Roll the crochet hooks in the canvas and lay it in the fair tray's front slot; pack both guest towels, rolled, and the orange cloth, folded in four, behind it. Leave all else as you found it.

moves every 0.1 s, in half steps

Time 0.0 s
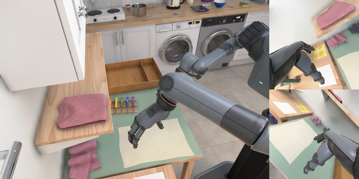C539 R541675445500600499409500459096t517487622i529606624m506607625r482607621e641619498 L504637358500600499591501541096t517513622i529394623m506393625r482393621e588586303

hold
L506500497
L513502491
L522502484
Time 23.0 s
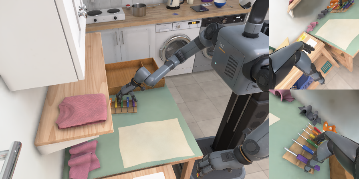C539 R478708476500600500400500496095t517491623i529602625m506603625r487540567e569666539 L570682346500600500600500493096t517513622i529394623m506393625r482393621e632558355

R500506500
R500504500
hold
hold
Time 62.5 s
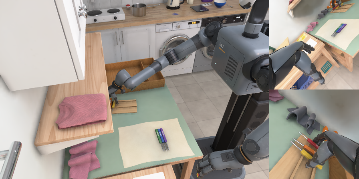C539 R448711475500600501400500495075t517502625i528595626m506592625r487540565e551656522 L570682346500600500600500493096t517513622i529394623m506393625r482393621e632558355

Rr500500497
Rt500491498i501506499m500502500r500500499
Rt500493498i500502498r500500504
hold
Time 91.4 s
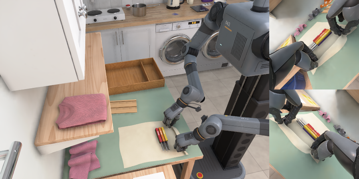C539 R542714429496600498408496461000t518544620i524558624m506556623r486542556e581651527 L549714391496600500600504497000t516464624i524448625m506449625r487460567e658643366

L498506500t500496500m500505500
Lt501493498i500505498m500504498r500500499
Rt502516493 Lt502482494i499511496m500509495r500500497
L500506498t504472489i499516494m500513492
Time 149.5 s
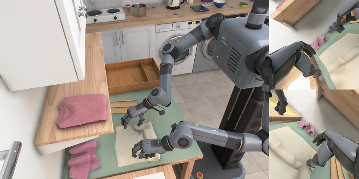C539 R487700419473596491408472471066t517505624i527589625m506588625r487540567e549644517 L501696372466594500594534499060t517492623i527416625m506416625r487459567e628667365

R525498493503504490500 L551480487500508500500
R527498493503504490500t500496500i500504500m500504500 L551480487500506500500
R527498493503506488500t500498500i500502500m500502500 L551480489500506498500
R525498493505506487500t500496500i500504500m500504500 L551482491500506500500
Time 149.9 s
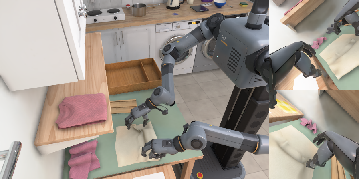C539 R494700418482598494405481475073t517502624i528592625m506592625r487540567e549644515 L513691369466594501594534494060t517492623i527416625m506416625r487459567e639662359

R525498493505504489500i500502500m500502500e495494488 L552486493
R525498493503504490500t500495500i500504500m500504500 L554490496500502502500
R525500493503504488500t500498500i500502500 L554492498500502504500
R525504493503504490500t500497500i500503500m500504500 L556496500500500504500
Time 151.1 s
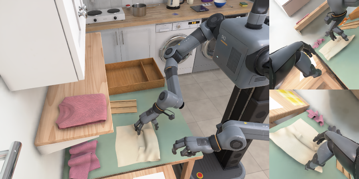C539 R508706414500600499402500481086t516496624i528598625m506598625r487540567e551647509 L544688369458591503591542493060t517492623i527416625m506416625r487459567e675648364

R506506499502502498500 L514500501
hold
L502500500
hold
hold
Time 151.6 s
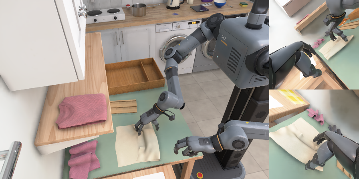C539 R508706414501600500402501482086t516496624i528598625m506598625r487541567e551647508 L546687369458591503591542493060t517492623i527416625m506416625r487459567e677647364

R500502500
R500506500
R502512500
R502516500
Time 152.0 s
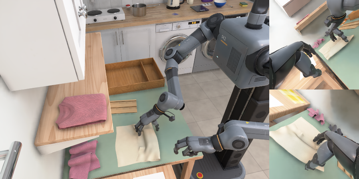C539 R508708414501600500402501482086t516496624i528598625m506598625r487541567e551648508 L546687369458591503591542493060t517492623i527416625m506416625r487459567e677647364

R500516500500498500500
R500516500
R500516502
R500516502500500502500e500500500
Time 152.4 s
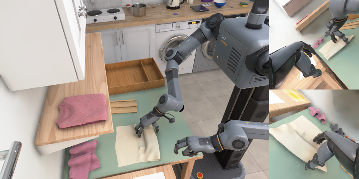C539 R508712414500600500402500481086t516496624i528598625m506598625r487541567e552649507 L546687369458591503591542493060t517492623i527416625m506416625r487459567e677647364

R500512500
R500508500
R500506500
hold
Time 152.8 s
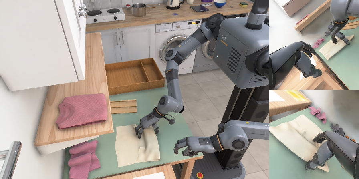C539 R508713414500600500402500481086t516496624i528598625m506598625r487540567e552649507 L546687369458591503591542493060t517492623i527416625m506416625r487459567e677647364

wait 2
Rt501502500i500499500m500499500
Rt501506501i500497501m500497500r500500499
Rt500501500i500499500m500499500r500499500
Rt500505501i500497500m500497500r500500499
Rt500500499i500500499r500500501
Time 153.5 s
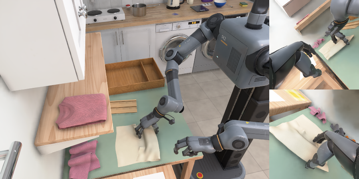C539 R508713414500600500402500481080t517499624i528595625m506596625r487540566e552649507 L546687369458591503591542493060t517492623i527416625m506416625r487459567e677647364

Rm500499500
Rt500505500i500498500m500497500r500500499
Rt500512501i499493501m500493500r500500497
R498500500t500513501i499492501m500492500
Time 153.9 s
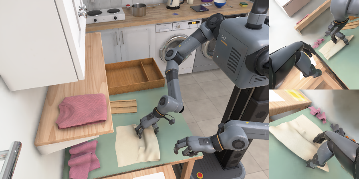C539 R508713414500600500402500481071t517504624i528592625m506592625r487540565e552649507 L546687369458591503591542493060t517492623i527416625m506416625r487459567e677647364

Rt500511500i500493500m500494499r500500497
Rt500508500i500495500m500495500r500500497
Rt500507499i500495500m500495500r500500497
Rt500507499i500494500m500493500r500500497
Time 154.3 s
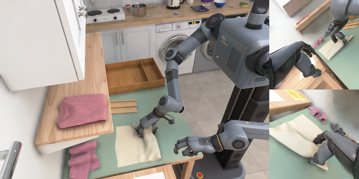C539 R508713414500600500402500481054t517514624i527584625m506586625r487540562e552649507 L546687369458591503591542493060t517492623i527416625m506416625r487459567e677647364

R498500500t500505499r500500497
R498500500t500507499i500495499m500493499
Rt500506499m500495499r500501498
Rt501507500m500495500
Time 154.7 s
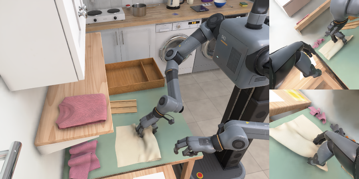C539 R508713414500600500402500481053t517513624i527581624m506583624r487541559e552649507 L546687369458591503591542493060t517492623i527416625m506416625r487459567e677647364

Rt501511499i500495500m500493499r500501499
Rt501512499i500495500m500492499r500501499
R498500500i500494500r500501499
Rt501512499r500501499
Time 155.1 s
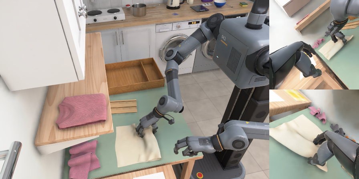C539 R508713414500600500402500481050t517514624i527580625m506582624r487542557e552649507 L546687369458591503591542493060t517492623i527416625m506416625r487459567e677647364

hold
Rm500493499
hold
R498502500i500494499
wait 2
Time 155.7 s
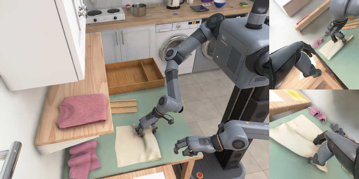C539 R507713414500600500402500481050t517514624i527579624m506581624r486543557e552649506 L546687369458591503591542493060t517492623i527416625m506416625r487459567e677647364

Rt501513498m500493499
hold
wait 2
R498500500
hold
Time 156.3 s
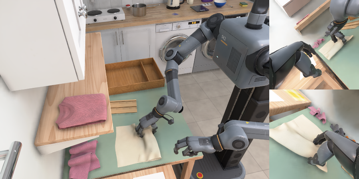C539 R507713414500600500402500481050t517514623i527580624m506581624r486543557e552649506 L546687369458591503591542493060t517492623i527416625m506416625r487459567e677647364

hold
hold
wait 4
R500500500500500498500
R502498500500500496500
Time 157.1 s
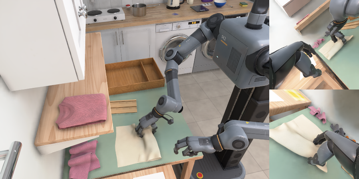C539 R507713414501600500402501481050t517514623i527580624m506581624r486543557e552649506 L546687369458591503591542493060t517492623i527416625m506416625r487459567e677647364

R502496500499500494500
R502494500501500492500
R500490500503500490500
R502490500503500490500
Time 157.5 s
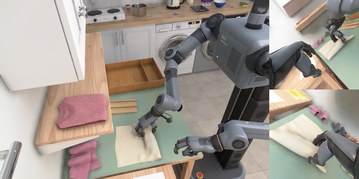C539 R507711414507600501402507481044t517518623i526578624m506580624r486543557e551648506 L546687369458591503591542493060t517492623i527416625m506416625r487459567e677647364

R504494502503500486500i500495500m500493499
R506496501502500484500t500510499i500495500m500493499
R508496501502502484500i500495500m500494500
R508496503504502483500t500508499i500495500m500494500
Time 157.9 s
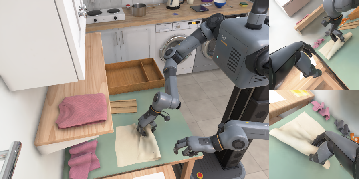C539 R509710414518598503403518482029t517527622i526572624m506573623r486543557e550647505 L546688369458591503591542493060t517492623i527416625m506416625r487459567e677647364

R510494503504500483500t500506499i500495500m500495500
R510494501502500484500t500505499m500495499
R510494501502500484500t500506499i500496499m500495499
R508494503502500484500i500496499m500495499e491488495
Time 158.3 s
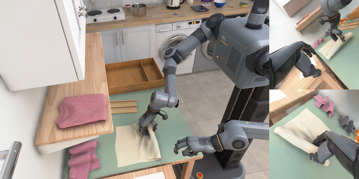C539 R512708415530595505406531482022t517530622i526569624m506569623r486543557e550646504 L546687369458591503591542493060t517492623i527416625m506416625r487459567e677647364

R508496503504500483500t501506499
R510498503504500483500t500501500i500499500m500498500
R510496503502500484500t500499501i500499501r500499502
R510494503503500486500r500499503
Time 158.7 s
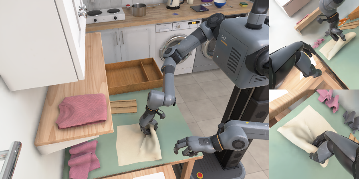C539 R514707416542591507411542483020t517530622i525567624m506567623r487542558e549644502 L546688369458591503591542493060t517492623i527416625m506416625r487459567e677647364

R510496501505500485500t500502500i500498500m500498500
R510496501502500484500t500504499i500497499m500497500
R510496501502500484500t500505499i500496499m500497500
R510496503502500484500t500506499m500497500r500500499
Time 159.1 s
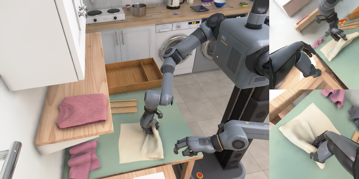C539 R517706416552585509417553484017t517532622i525567624m506565624r487542560e549643500 L546688369458591503591542493060t517492623i527416625m506416625r487459567e677647364

R510496503502500484500t501507498i500495499m500497499r500501498
R510498503504500483500t501507498i500496499m500496499
R510500501504498483500r500501498
R508498501502500484500t500505499
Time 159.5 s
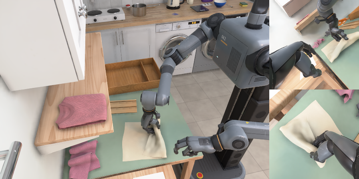C539 R520706416562577512424563485013t517534622i525565624m506563624r486543557e549642497 L546687369458591503591542493060t517492623i527416625m506416625r487459567e677647364

R508498501503500486500t500503500i500497500m500498500
R510500503503500486500t500502500i500498500m500499500
R510500503502500484500t500501500r500499501
R508498503502500484500t501500500i500498500r500499502
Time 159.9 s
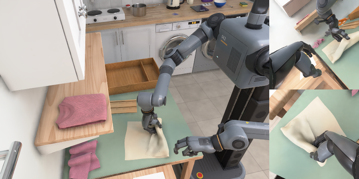C539 R522705417571569513432572487014t517533623i525565624m506563624r487542557e549642494 L546687369458591503591542493060t517492623i527416625m506416625r487459567e677647364

R508500501504500483500t500499500i500499500r500499503
R510500501505500485500r500499503
R510500501503500486500t500499500m500500501r500499503
R510500503502500484500r500499503
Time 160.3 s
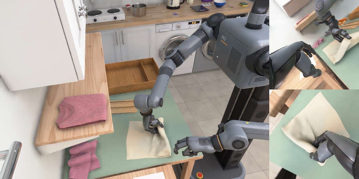C539 R524705417578561514440579489015t517531623i525564624m506563624r487541561e549641490 L546688369458591503591542493060t517492623i527416625m506416625r487459567e677647364

R508500503503500486500m500501500r500500503
R508500501503500488500
R506500501503500490500t500499500r500500502
R506500501501500492500
